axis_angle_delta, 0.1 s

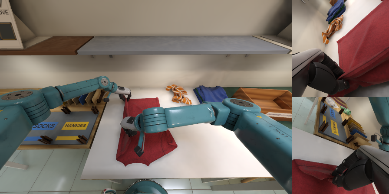R 356 69 890, 0 0 -100, 56 83 0, 0, tips 15 41 124, 23 52 126, 5 40 122. L 626 135 831, 13 0 -99, -36 93 -5, 0, tips 15 -37 125, 20 -51 126, 6 -49 126. Base. Head 0 46. Camera 158 0 1339, 70 0 -72, 0 -100 0

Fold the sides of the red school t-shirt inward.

right position: 0.1 -1.7 -1.7; rotation: 0.00 0.00 1.00 1.0; thumb: 0.4 3.0 -1.5; index: -0.5 -2.3 -1.1; middle: 0.1 -0.4 -0.2
left position: 0.0 -0.9 -0.3; rotation: 0.90 -0.30 0.30 1.7; gripper: 0.0; thumb: 0.4 -3.3 -1.6; index: -0.1 2.1 -1.0; middle: -0.1 1.2 -0.7
base: 0.0 0.0 0.0
head: 0.0 -0.2
